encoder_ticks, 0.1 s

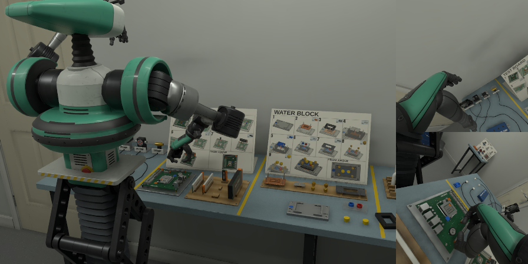R joints 52 39 -72 81 99 -65 -82, 432 -101 82, 5 2 -100, -31 95 0, 10, tips 18 29 106, 18 65 108, 6 44 74, -10 40 66, -21 39 59. L joints 101 37 -54 83 66 -105 36, 532 199 601, 0 0 -100, -100 0 0, 96, tips 15 12 123, 21 -106 124, 4 -106 125, -13 -107 122, -28 -104 102. Torso joints 403. Base. Camera -898 -684 735, 88 33 -33, 33 -94 -5
2635,2491,1229,2965,3173,1312,1118,10,18,29,106,18,65,108,6,44,74,-10,40,66,-21,39,59,3196,2473,1437,2997,2799,851,2457,96,15,12,123,21,-106,124,4,-106,125,-13,-107,122,-28,-104,102,403,0,0,2048

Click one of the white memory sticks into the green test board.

2635,2490,1229,2963,3174,1311,1117,11,18,28,108,17,67,111,6,44,76,-10,40,65,-21,39,59,3196,2473,1437,2997,2799,851,2457,96,15,12,123,21,-106,124,4,-106,125,-13,-107,122,-28,-104,102,403,0,0,2048
